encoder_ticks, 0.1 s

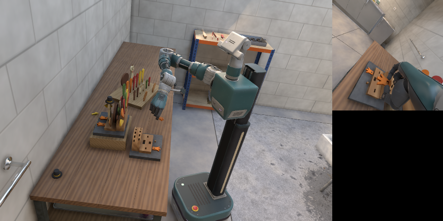R joints 96 56 -95 131 67 -47 24, 452 -27 157, 21 6 -98, 51 85 16, 7, tips 17 32 106, 19 63 107, 6 45 63, -10 42 56, -22 42 51. Torso joints 645. Base. Camera 907 1035 960, -36 -76 -54, -93 35 13
3136,2686,972,3539,2813,1515,2320,7,17,32,106,19,63,107,6,45,63,-10,42,56,-22,42,51,645,0,0,2048

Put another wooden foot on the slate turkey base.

3051,2649,944,3521,2707,1571,2320,0,19,47,98,21,48,100,6,45,63,-10,43,56,-22,42,51,644,0,0,2048
